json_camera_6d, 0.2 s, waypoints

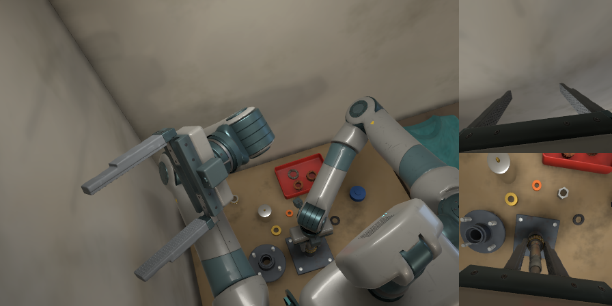R 280 321 1304, 16 52 84, 95 -30 0, 43. L -139 99 481, -66 51 -55, 37 86 35, 128. Camera 1379, -16 -52 -84
{"right": {"position": [0.280, 0.321, 1.304], "rotation": [-0.252, -0.799, 0.545, 0.954, -0.300, 0.002], "gripper": 0.043}, "left": {"position": [-0.139, 0.099, 0.481], "rotation": [-0.654, -0.024, 0.756, 0.375, 0.858, 0.352], "gripper": 0.128}}

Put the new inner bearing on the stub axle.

{"right": {"position": [0.281, 0.322, 1.306], "rotation": [-0.258, -0.801, 0.541, 0.953, -0.304, 0.004], "gripper": 0.077}, "left": {"position": [-0.139, 0.100, 0.482], "rotation": [-0.654, -0.024, 0.756, 0.375, 0.858, 0.351], "gripper": 0.128}}
